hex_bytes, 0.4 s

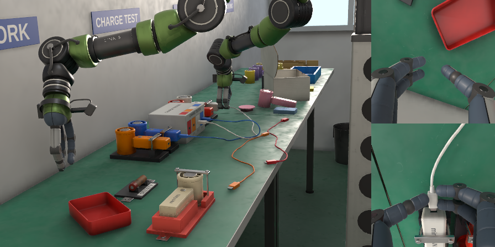R 133 420 1879, 0 100 2, -30 2 -95, 9, tips 0 -14 129, 12 12 130, -12 12 130. L -291 346 1087, 1 100 0, -1 0 -100, 24, tips 0 21 146, 12 -20 146, -12 -21 147. Base. Camera 1263, -1 24 97, 100 5 0

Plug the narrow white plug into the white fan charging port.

7A67F47FC7F4803807FFF8008008008008008008008008008048017FD800800800CE3800800800800800800800800800800800800
